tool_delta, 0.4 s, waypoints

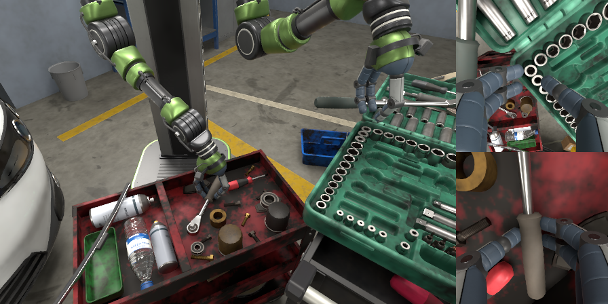R -61 664 563, -6 98 -17, -94 0 34, 19, tips 0 -20 145, 12 16 146, -12 16 146. L 297 302 475, 8 100 -5, 20 -6 -98, 21, tips 0 19 146, 12 -18 147, -12 -18 146. Camera 1205, -1 66 75, 100 1 0

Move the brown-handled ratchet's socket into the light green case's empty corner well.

R500500501500500500486t500507498i500494498m500494498 L486495487497518520500t500501500i500500500m500500500
